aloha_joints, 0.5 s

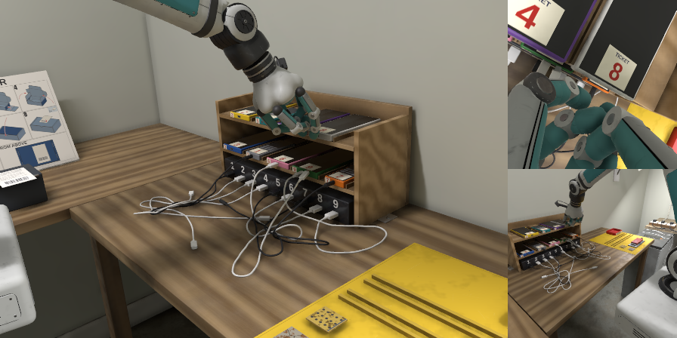R joints -2 17 99 -16 35 114, 707 -17 181, 50 -14 -86, -20 -98 5, 13, tips 0 -16 140, -21 7 90, 8 11 147, 14 2 115, 9 -8 116. Torso joints 549. Base. Camera 165 -793 459, 45 83 -34, 86 -50 -7
[-0.034, 0.296, 1.728, -0.282, 0.614, 1.985, 0.08, 0.000, -0.016, 0.140, -0.021, 0.007, 0.090, 0.008, 0.011, 0.147, 0.014, 0.002, 0.115, 0.009, -0.008, 0.116, 0.549, 0.000, 0.000, 0.000]

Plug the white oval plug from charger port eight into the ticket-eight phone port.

[0.060, 0.145, 1.990, 0.228, 0.412, 1.435, 0.10, 0.000, -0.017, 0.142, -0.020, 0.007, 0.093, 0.008, 0.011, 0.147, 0.011, -0.013, 0.100, 0.015, 0.005, 0.100, 0.549, 0.000, 0.000, 0.000]
